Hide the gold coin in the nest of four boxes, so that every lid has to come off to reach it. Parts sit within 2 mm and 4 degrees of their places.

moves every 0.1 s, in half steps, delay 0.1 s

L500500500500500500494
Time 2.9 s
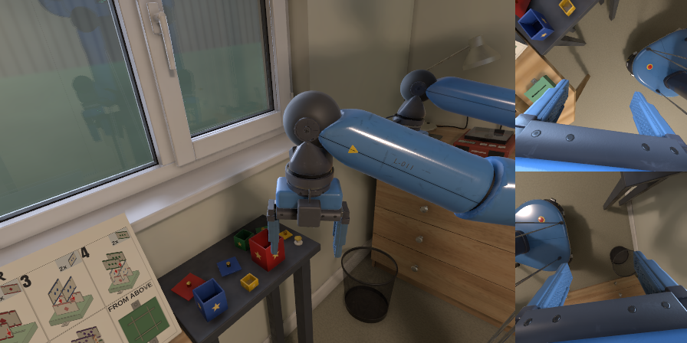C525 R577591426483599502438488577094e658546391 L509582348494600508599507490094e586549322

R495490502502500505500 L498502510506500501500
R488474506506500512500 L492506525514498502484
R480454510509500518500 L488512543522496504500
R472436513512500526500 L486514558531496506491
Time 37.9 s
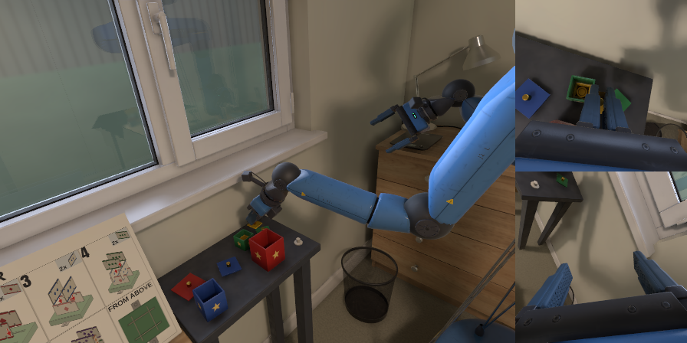C525 R585581473424557530471428563094e687597428 L478625437451578539563500578011e577591378

L497500501499500497500
L478502494500500491500
L459504487502502486500
L454512485501504483500
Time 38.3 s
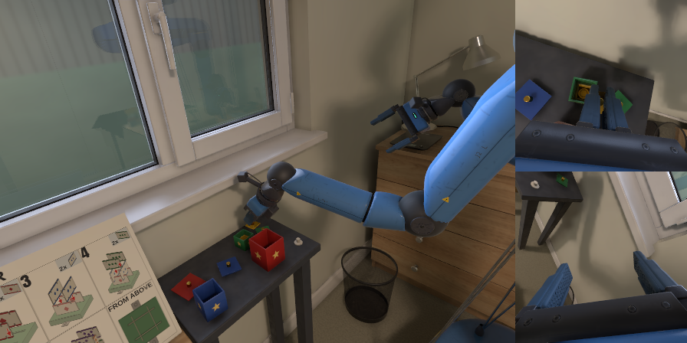C525 R585581473424557530471428563094e687597428 L475625437455580539563497578011e574590379

L460518486501502485500
L477522492501500489500
L495524497
L503520499
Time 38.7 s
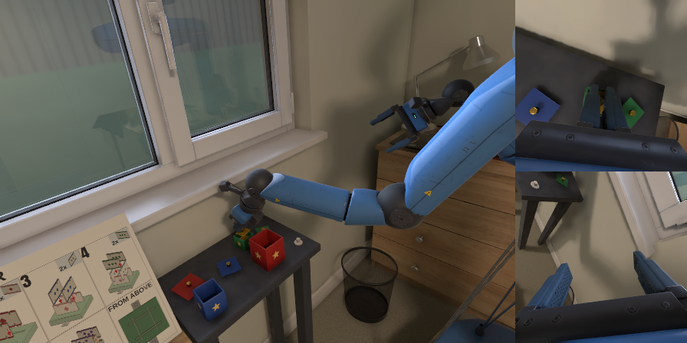C525 R585581473424557530471428563094e687597428 L468630434464584541563490577011e564585381

L504516500
L503512499
L501510498
L498506499
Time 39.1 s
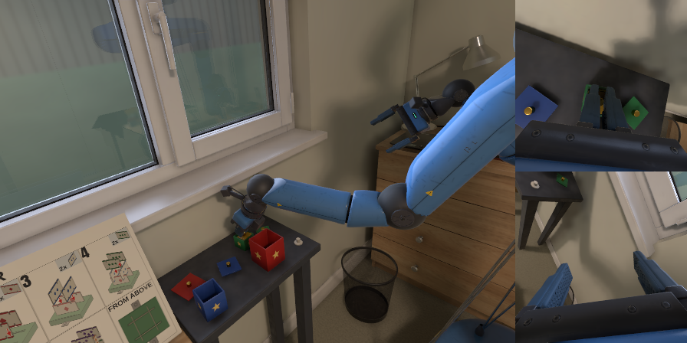C525 R585581473424557530471428563094e687597428 L469633434464584541563490577011e564586381

L496502498501500503500
L498500499500500509500
L502504501499500515500
L503506504499500517500
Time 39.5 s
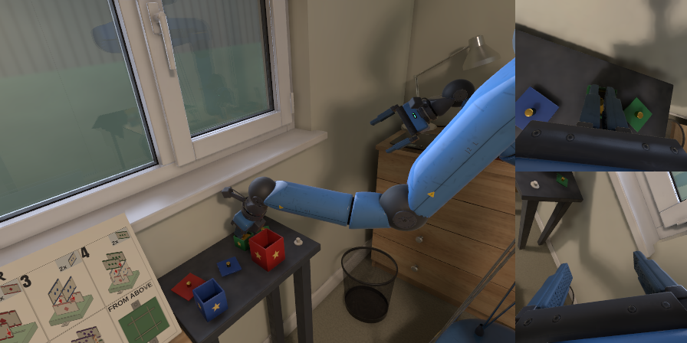C525 R585581473424557530471428563094e687597428 L468634434460582541564493577011e565586380

L504506502499500517500
hold
hold
hold
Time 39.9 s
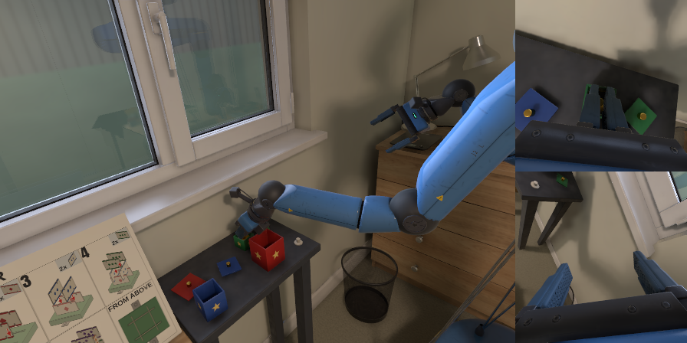C525 R585581473424557530471428563094e687597428 L469635434452578540564500577011e570589379

L500500500500500500510
L500500500500500500504
hold
hold
hold
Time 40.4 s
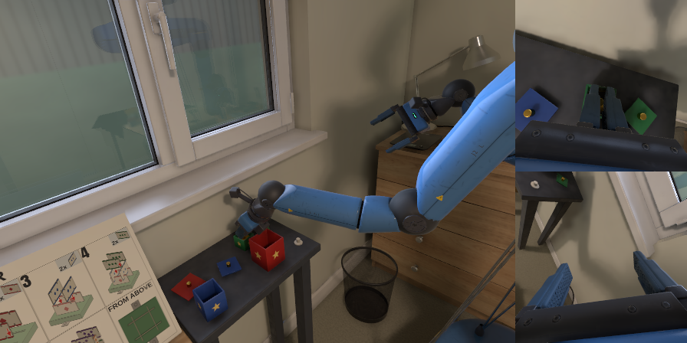C525 R585581473424557530471428563094e687597428 L469635434453578540564500577016e570589379

hold
hold
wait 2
L501492498501500503500
L501488498504498506507
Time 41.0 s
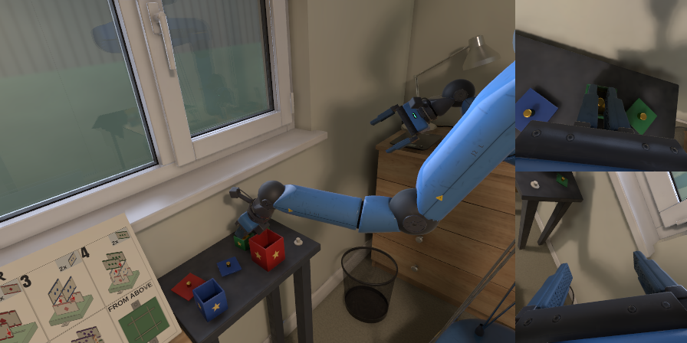C525 R585581473424557530471428563094e687597428 L469635434452578540564500577015e570589379

L501492498
L501496498
hold
hold
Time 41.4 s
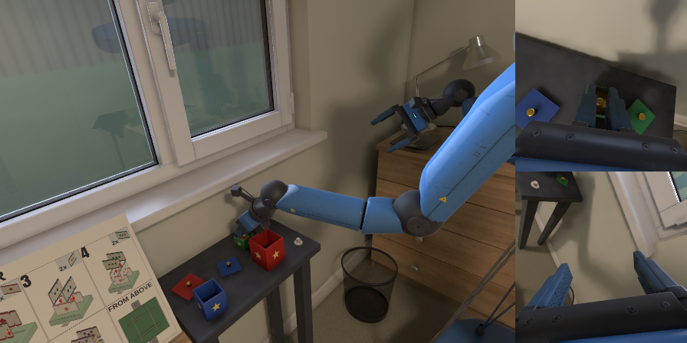C525 R585581473424557530471428563094e687597428 L469634434450576541563500577018e572589378

hold
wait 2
L500486500
L500472500
L498468495
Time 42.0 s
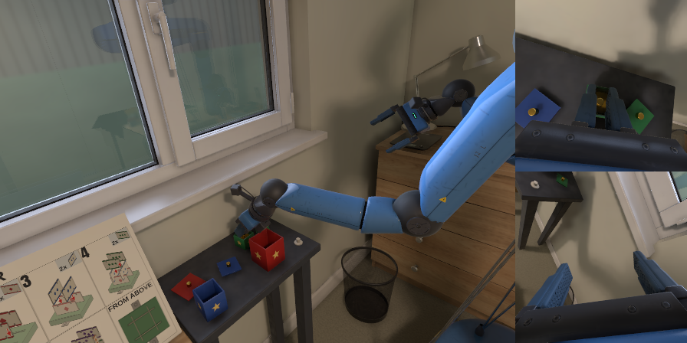C525 R585581473424557530471428563094e687597428 L469632434450577541563500577018e572589378

L499472488500502500500
L498472486500504500500
L497470483
L496470480500502500500
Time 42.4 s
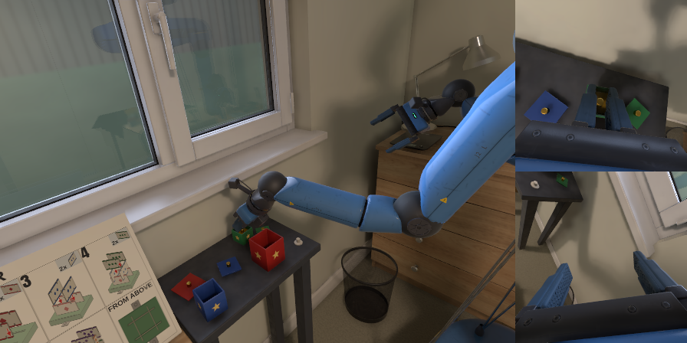C525 R585581473424557530471428563094e687597428 L468625431451577541565500576018e571589378

L496470480500504500500
L496468480500504500500
L497468479500504500500
L496472476500504500500
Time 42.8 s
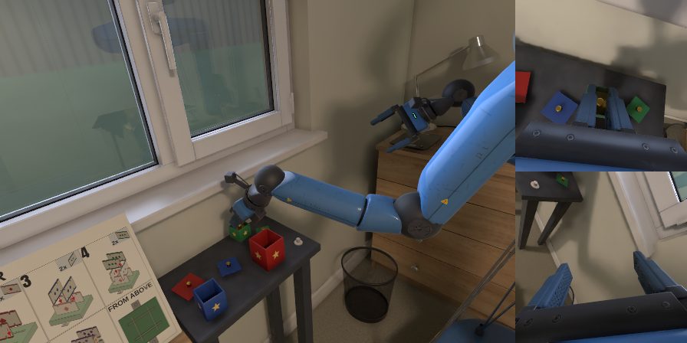C525 R585581473424557530471428563094e687597428 L468619427452577543567500575018e570589376

L494472475500504500500
L495472473500504500500
L494474471500504500500
L494476466500504500500
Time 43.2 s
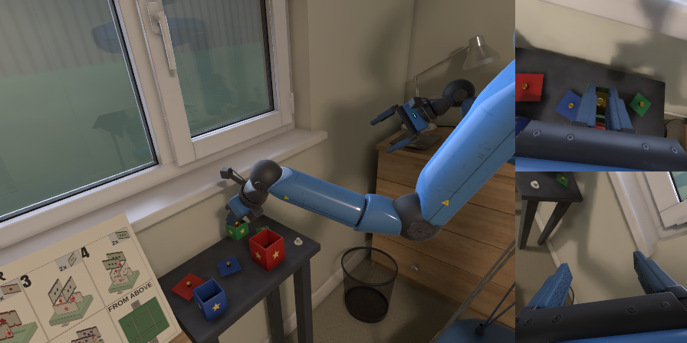C525 R585581473424557530471428563094e687597428 L467613421453577544569500572018e569589375

L493478463500506500500
L492482456500506500500
L491488449500506500500
L489494439500508500500
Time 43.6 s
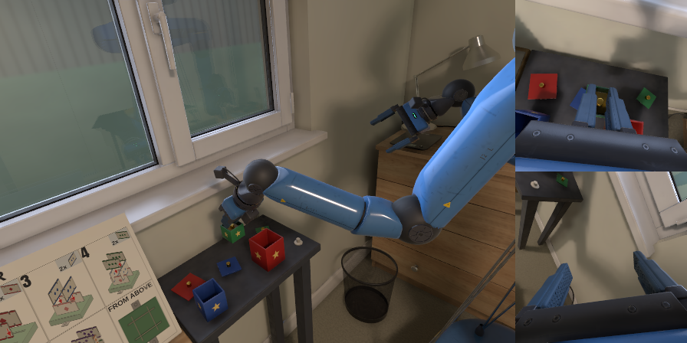C525 R585581473424557530471428563094e687597428 L465608412455577546572500570018e567588372

L487500434500508500500
L487508430500508500500
L487512430500506500500
L488516432500506500500
